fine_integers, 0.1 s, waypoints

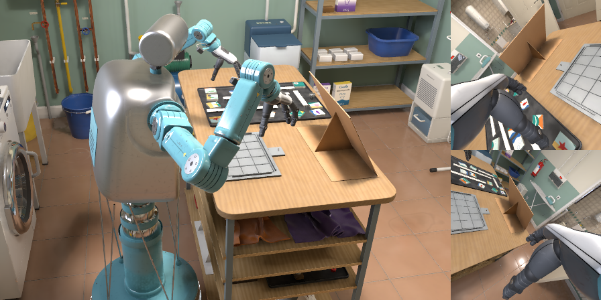R 360 -400 362, 0 0 -100, 92 38 0, 96, tips 15 -12 123, 21 106 124, 4 106 125. L 441 271 226, 0 0 -100, -93 38 0, 96, tips 15 12 123, 23 -105 124, 6 -106 125. Base. Camera -195 -1560 1050, 28 81 -52, 95 -32 2
36049,-40043,36203,17428,26134,-27,9600,1503,-1201,12308,2119,10563,12425,406,10632,12533,44099,27078,22606,17487,-26084,26,9600,1516,1201,12308,2337,-10544,12433,608,-10611,12531,0,0,0

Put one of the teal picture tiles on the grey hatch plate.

36069,-40021,36242,17427,26135,-32,9600,1500,-1198,12309,2123,10560,12426,403,10630,12534,45228,29262,21389,19073,-24950,21,8656,1518,337,12412,2336,-9321,12541,608,-9656,12530,41,44,-8
